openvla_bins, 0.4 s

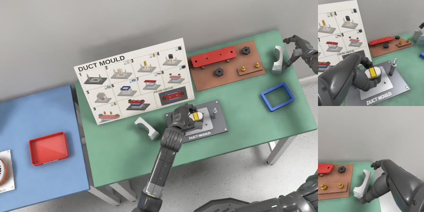R 511 -209 1682, -41 22 89, 17 -94 31, 96, tips 15 -12 123, 24 105 124, 6 106 125, -10 40 66, -21 39 59. L 141 44 1641, 56 13 82, 25 91 -32, 33, tips 15 -21 124, 24 -69 125, 6 -69 125, -10 -43 56, -22 -42 51. Base. Camera 1641, -10 -34 -94

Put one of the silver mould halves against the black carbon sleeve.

118 133 148 129 129 129 255 128 128 128 128 128 128 128 128 128 128 128 128 128 128 128 128 128 128 128 128 128 48 128 128 128 128 128 128 128 128 128 128 128 128 128 128 128 128 128 128
